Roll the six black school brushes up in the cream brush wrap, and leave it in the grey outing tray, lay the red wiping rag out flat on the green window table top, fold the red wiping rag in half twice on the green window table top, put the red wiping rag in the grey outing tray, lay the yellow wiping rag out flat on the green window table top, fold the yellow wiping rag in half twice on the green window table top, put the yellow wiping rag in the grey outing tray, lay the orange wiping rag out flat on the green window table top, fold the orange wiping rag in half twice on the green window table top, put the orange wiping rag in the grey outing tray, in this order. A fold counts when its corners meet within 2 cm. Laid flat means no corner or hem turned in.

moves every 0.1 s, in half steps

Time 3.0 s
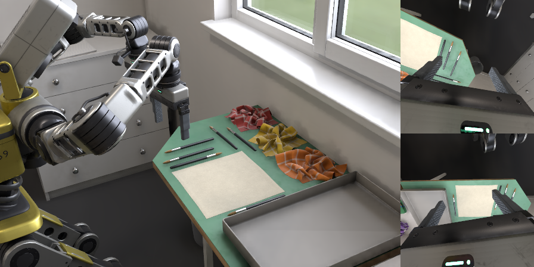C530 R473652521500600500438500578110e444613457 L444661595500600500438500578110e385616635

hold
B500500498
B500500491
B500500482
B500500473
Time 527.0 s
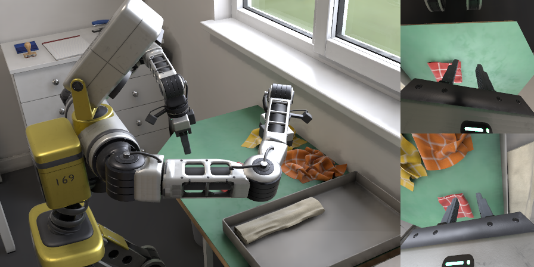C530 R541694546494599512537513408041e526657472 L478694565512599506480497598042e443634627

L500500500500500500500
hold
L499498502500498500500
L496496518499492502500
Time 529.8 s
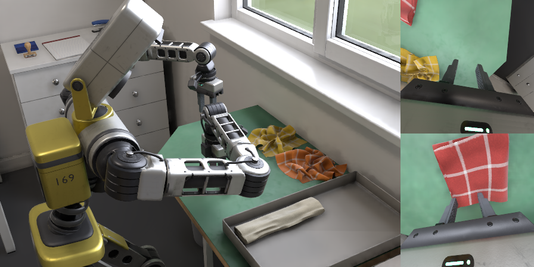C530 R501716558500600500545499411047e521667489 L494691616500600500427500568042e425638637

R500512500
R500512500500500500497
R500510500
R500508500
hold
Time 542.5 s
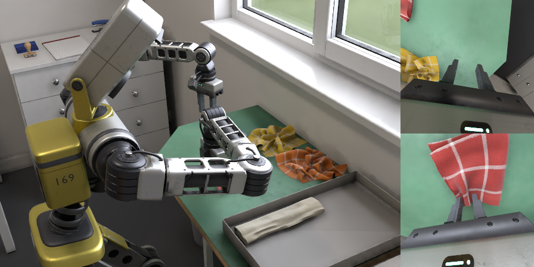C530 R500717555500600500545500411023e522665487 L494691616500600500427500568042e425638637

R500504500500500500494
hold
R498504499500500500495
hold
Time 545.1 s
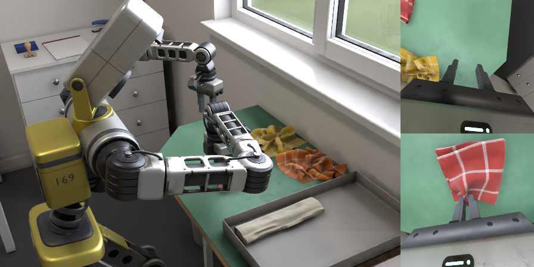C530 R503714557499600501545501411009e522663487 L494691616500600500427500568042e425638637

R500514500502500501500
R498512499
R498512499
R498512499
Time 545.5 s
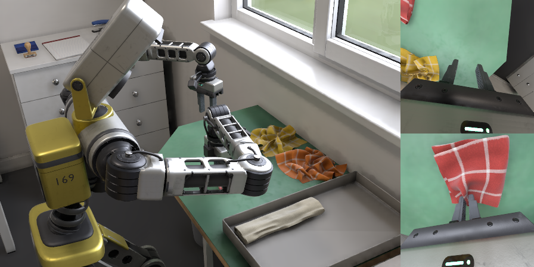C530 R503717557499600502545502411009e522665486 L494691616500600500427500568042e425638637

R500508500
R500504500500500500510
hold
hold
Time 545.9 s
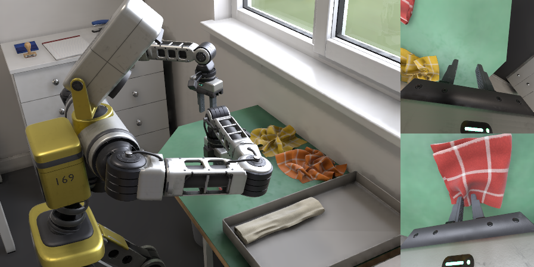C530 R503717557499600502545502411019e522665486 L494691616500600500427500568042e425638637

hold
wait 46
R501504498500500500505
hold
R500504500500500500505
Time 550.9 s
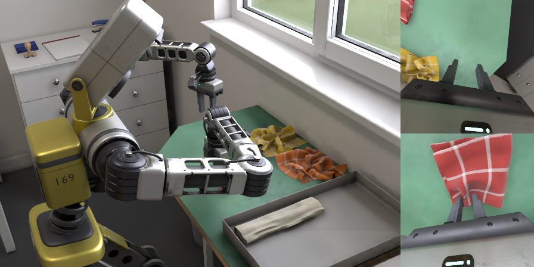C530 R503717557499600502545502411028e522665486 L494691616500600500427500568042e425638637

hold
R500504500500500500506
hold
R500504500500500500505
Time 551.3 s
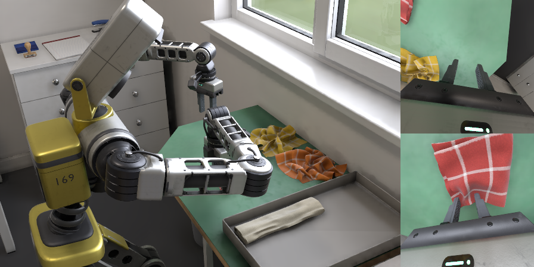C530 R502717557499600502545502411038e522665486 L494691616500600500427500568042e425638637

hold
R500504500499500502506
hold
R500504500500500500505
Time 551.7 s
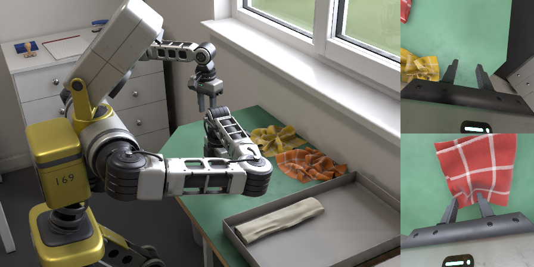C530 R502717557499600502545502411049e522665487 L494691616500600500427500568042e425638637

hold
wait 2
R500502500
R500494500
R501486498498500499500
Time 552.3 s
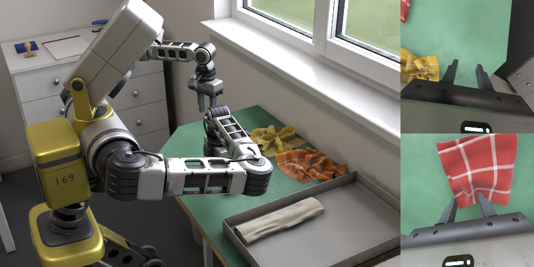C530 R502716557499600502545502411049e522665487 L494691616500600500427500568042e425638637

R499476497
R499470497500500500509
R502468494
R503466492498500499510
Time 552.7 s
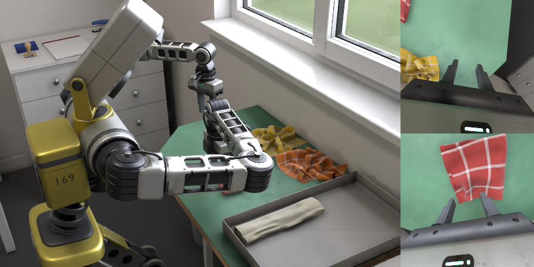C530 R503710556499600501545501411067e523662486 L494691616500600500427500568042e425638637

R501468490
R501470490498500499509
R504476489
R504482489
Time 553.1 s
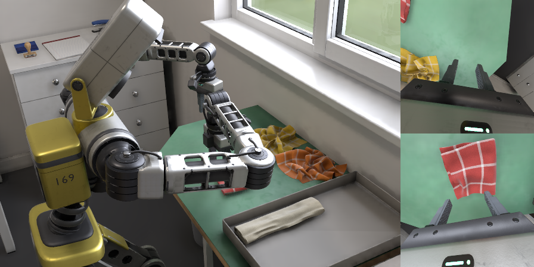C530 R503704554500600500545500411076e524659485 L494691616500600500427500568042e425638637

hold
R501498498
hold
hold
R513502500501500498503
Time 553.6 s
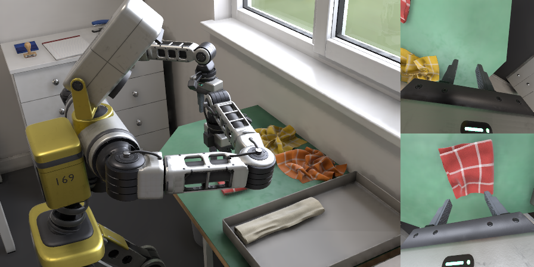C530 R503704553500600500545500411076e524658485 L494691616500600500427500568042e425638637

R525504500501500496506
R530506500502500494500
R529508501502500494510
R529512501502500494500
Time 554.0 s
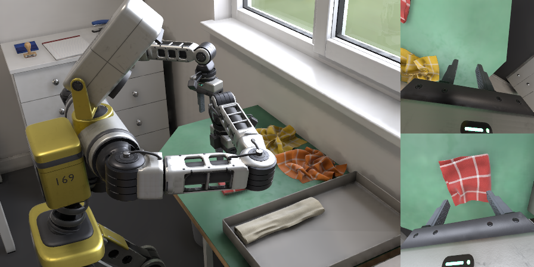C530 R510705554504600501545500411086e524658483 L494691616500600500427500568042e425638637

R527516501502500494500
R523522501504500495500
R518524502504500495500
R515528501502500494500
